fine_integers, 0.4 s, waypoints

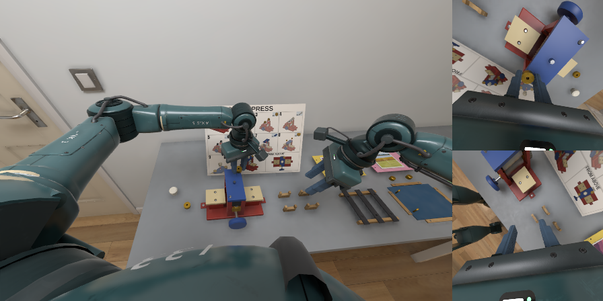R 440 -111 213, 1 35 -94, 100 0 1, 46. L 474 106 151, 0 0 -100, -69 72 0, 24. Base. Camera 107 27 599, 68 23 -70, 32 -95 0
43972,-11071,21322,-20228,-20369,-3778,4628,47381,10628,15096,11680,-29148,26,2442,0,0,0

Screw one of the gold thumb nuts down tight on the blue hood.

43924,-11082,21331,-20229,-20372,-3784,4628,47346,10586,15098,10361,-29643,40,0,-1,3,0
